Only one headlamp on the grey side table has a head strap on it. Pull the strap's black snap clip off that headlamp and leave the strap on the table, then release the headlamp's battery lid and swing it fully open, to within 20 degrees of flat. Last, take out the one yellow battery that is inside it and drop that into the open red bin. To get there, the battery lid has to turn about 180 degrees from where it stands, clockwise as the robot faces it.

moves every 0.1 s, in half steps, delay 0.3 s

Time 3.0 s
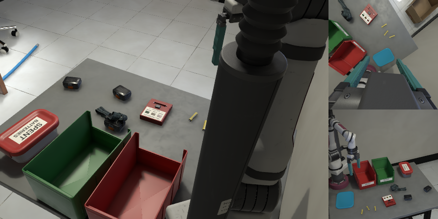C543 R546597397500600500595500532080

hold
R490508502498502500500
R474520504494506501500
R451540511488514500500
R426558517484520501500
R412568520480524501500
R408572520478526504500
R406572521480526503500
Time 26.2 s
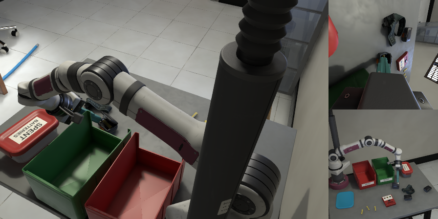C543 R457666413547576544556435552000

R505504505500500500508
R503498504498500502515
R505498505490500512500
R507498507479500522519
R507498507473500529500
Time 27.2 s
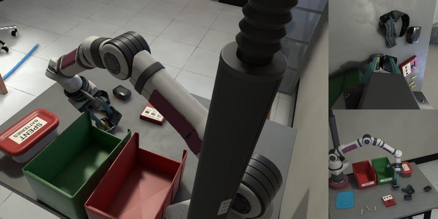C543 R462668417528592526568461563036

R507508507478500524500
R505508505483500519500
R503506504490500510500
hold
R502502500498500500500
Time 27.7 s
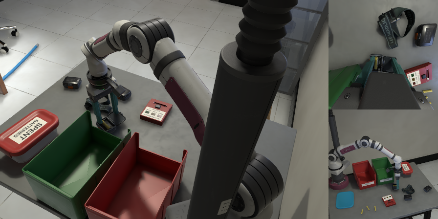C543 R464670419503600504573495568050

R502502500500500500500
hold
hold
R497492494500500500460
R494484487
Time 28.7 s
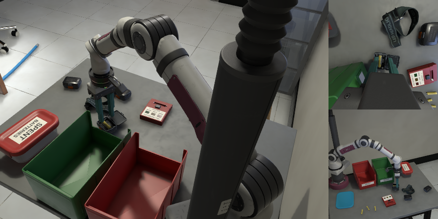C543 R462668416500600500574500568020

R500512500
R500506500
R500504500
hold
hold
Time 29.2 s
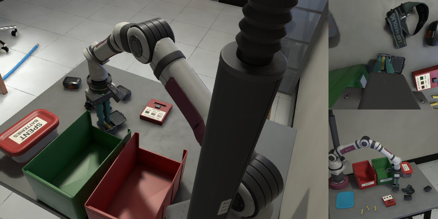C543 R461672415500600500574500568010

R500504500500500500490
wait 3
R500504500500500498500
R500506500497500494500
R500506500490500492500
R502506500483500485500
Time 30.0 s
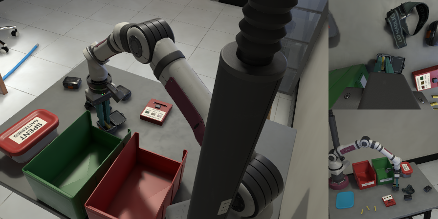C543 R461672415500600500574500568009

R500506502478500479500
R500506502476500478500
R500506500480500481500
R502504498488500488500
R502502498493500495500
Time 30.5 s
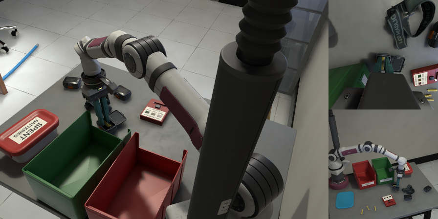C543 R461672415513598487574500568009

R500496500
R500488502
R502480502
R502470500
R500458500
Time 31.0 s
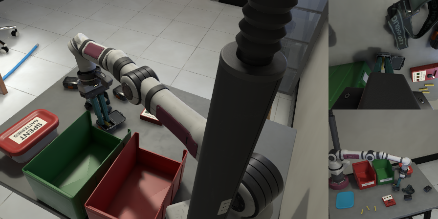C543 R461671415520596479573500568009

R500462500
R500478498
R502494498
hold
hold
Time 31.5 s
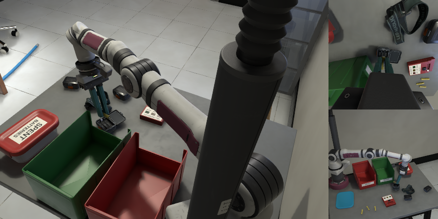C543 R461663415520596479573500568009

R506486491
R516468477502500502500
R529444456503498504500
R538424440503498504500
R545416431502498502500
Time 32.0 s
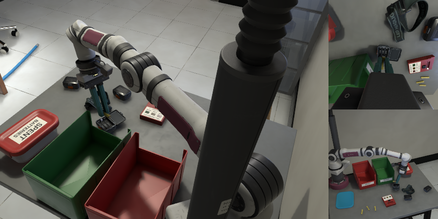C543 R462661414520596479573500568009

R548418427502498502500
R553432420500496502500
R558448413500496502500
R561466408500498500500
R565482405500498500500
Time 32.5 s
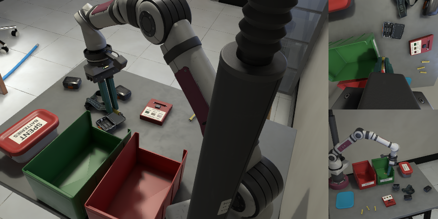C543 R473641398515597484572500569009

R566490403500498500500
R564496403500498500500
R559516410500498500500
R551542422500498500500
R533568447500498500500
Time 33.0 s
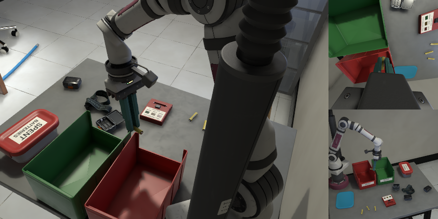C543 R490635373513598487571500571009

R519586470
R511594484
R508590488
R505570493
R503546495500500502521
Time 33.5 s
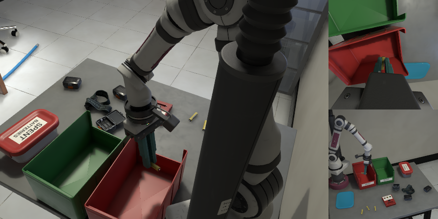C543 R499651358513598488570500572009

R502522498
R500508500
hold
hold
hold
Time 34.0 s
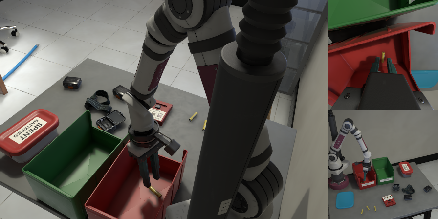C543 R501665357513598488570500572028

hold
R498480502500500500530
R498456502
R496426503
R495404505
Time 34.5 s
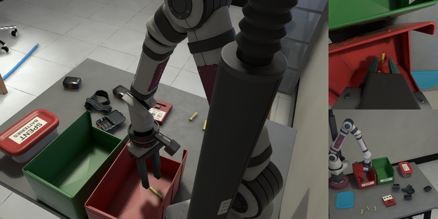C543 R501665357512598488570500572030

R493392507
R493394505
R496416503
R498442502
R498470502
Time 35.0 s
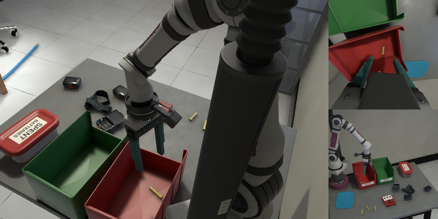C543 R499642358512599488570500572060

hold
hold
hold
hold
hold
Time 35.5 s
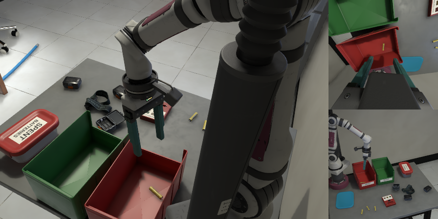C543 R499631359512599488570500572060

hold
hold
hold
hold
hold
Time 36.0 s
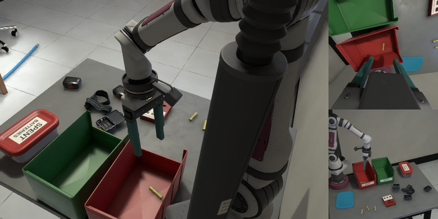C543 R499631359512598488570500572060

hold
hold
hold
hold
hold
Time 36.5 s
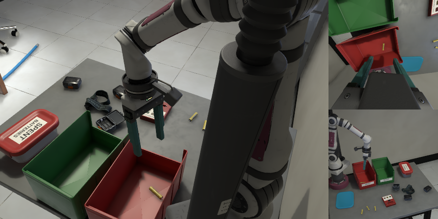C543 R499631359512598488570500572060

done
